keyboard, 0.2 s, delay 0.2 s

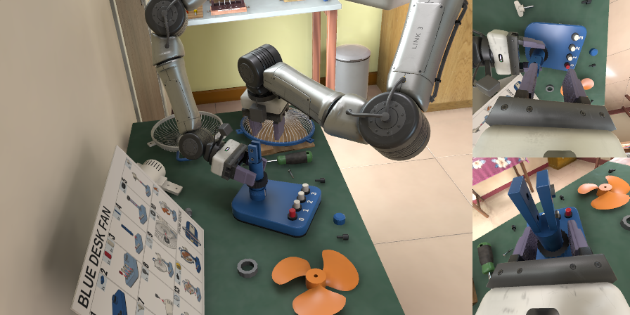R -11 700 983, 86 27 -44, -46 0 -89, 54. L 25 579 979, 5 99 13, 89 1 -45, 46. Base. Camera 812, -5 55 83, 100 9 0

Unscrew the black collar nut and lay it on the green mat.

R> r21 x9 L> d17 r2 i3 q1 l2
